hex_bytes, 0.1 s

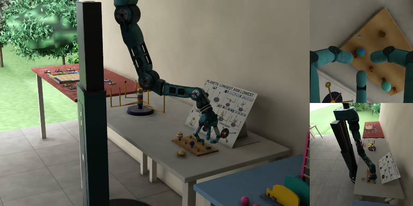R 261 722 1800, 0 100 0, -73 0 68, 34, tips 0 -25 136, 22 13 137, -23 13 136. Base. Camera 769, 0 28 96, 100 0 0

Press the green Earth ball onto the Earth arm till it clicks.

800800800800800800CD78007ED800800800800800800800800800800
